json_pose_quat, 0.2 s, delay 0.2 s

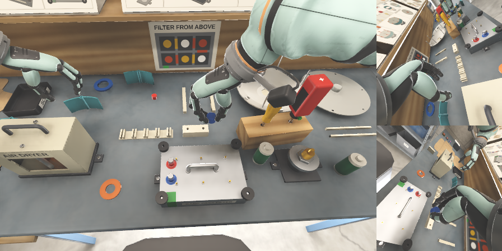R 374 -60 1059, -3 -13 -99, 26 96 -13, 11, tips 12 25 104, 20 47 105, 5 50 105. L 461 259 1051, 0 0 -100, -45 89 0, 40, tips 13 -13 104, 20 -65 105, 5 -66 106. Base. Head -3 46. Camera 145 -3 1346, 59 -3 -81, -5 -100 1
{"right": {"position": [0.374, -0.060, 1.059], "rotation": [0.006, -0.133, -0.989, 0.067], "gripper": 0.011, "thumb": [0.012, 0.025, 0.104], "index": [0.020, 0.047, 0.105], "middle": [0.005, 0.050, 0.105]}, "left": {"position": [0.461, 0.259, 1.051], "rotation": [0.001, -0.230, 0.973, -0.001], "gripper": 0.040, "thumb": [0.013, -0.013, 0.104], "index": [0.020, -0.065, 0.105], "middle": [0.005, -0.066, 0.106]}, "base": [0.000, 0.000, 0.000], "head": [-0.048, 0.801]}

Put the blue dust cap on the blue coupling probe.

{"right": {"position": [0.330, -0.001, 0.992], "rotation": [-0.001, -0.051, -0.998, 0.033], "gripper": 0.000, "thumb": [0.013, 0.036, 0.101], "index": [0.019, 0.042, 0.103], "middle": [0.005, 0.045, 0.103]}, "left": {"middle": [0.005, -0.066, 0.105]}}
